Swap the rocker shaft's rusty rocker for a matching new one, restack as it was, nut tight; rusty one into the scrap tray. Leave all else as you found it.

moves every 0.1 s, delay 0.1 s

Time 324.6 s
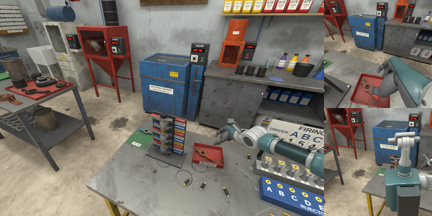C533 R571639386448583521537500593029t515516625i515577626m506543574r490540566l479539559e609571278

R498499499
hold
hold
hold
hold
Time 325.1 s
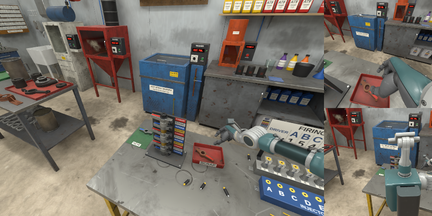C533 R571639386448583521537500593029t515516625i515577626m506543574r490540566l479539559e609571278

hold
hold
hold
hold
hold
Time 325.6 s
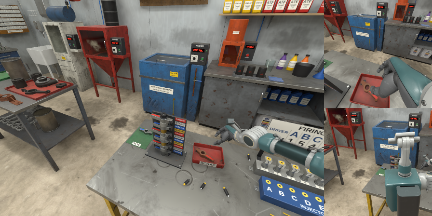C533 R571639386448583521537500593029t515516625i515577626m506543574r490540566l479539559e609571278

done
